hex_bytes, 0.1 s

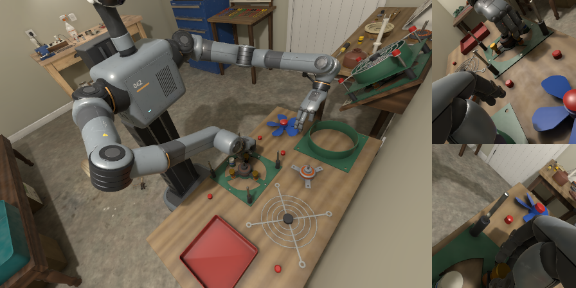R -9 679 551, 0 100 0, 58 0 82, 21, tips 17 29 124, 25 66 124, 6 66 125, -13 40 66. L 273 637 673, 1 100 0, 68 0 73, 96, tips 17 13 122, 29 -106 123, 6 -107 125, -13 -40 67. Base. Camera 731, -15 72 68, 98 20 0

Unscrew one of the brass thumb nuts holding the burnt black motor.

7FC7FA8047FD7FE7A9E0580687C7E17FD7CD7EF8007C37EF8018007EC800800800800800800000800800800800800800800800800800800800800800800
